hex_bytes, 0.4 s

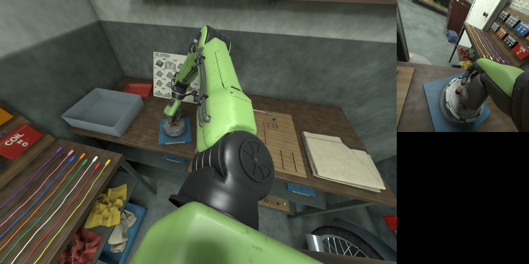R -121 550 495, 10 99 -6, -69 2 -72, 0, tips 14 35 106, 21 56 108, 6 44 70, -10 41 63. Base. Head -66 52. Camera 646, 0 79 61, 100 0 0

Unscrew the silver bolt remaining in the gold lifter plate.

800800800800800800F5082C7E87FE7D0816804800800800800800800800800800800800
